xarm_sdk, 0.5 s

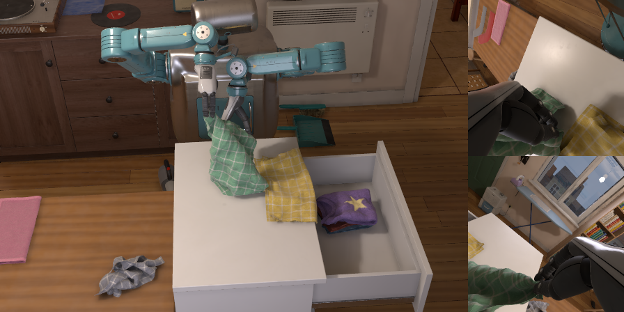R 473 -49 487, 11 -1 -99, 99 -9 11, 0, tips 14 38 125, 22 51 126, 5 50 126. L 399 59 335, 40 54 -74, -16 84 52, 0, tips 16 -38 125, 22 -51 126, 4 -48 126. Base. Camera 1986 -29 1600, -76 2 -65, 5 100 -2
right.set_servo_cartesian([472.8, -49.1, 486.5, 173.4, 0.1, 85.1])
right.set_gripper_position(0)
right.move_thumb(14.4, 38.2, 125.4)
right.move_index(21.7, 51.2, 126.0)
right.move_middle(4.6, 50.1, 125.7)
left.set_servo_cartesian([399.3, 59.0, 334.6, 144.8, 24.6, 174.3])
left.set_gripper_position(0)
left.move_thumb(15.5, -37.6, 125.4)
left.move_index(21.7, -50.8, 125.5)
left.move_middle(4.3, -47.7, 125.6)
base.move(0.0, 0.0, 0.0)

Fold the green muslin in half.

right.set_servo_cartesian([475.8, -69.8, 488.6, 170.0, -0.1, 90.8])
right.move_thumb(15.4, 47.6, 122.7)
right.move_index(20.8, 45.1, 124.1)
right.move_middle(4.7, 47.2, 124.3)
left.set_servo_cartesian([414.5, 69.2, 355.8, 138.5, 25.4, 155.7])
left.move_thumb(15.2, -47.8, 122.1)
left.move_index(20.8, -44.3, 123.0)
left.move_middle(4.6, -44.9, 124.1)
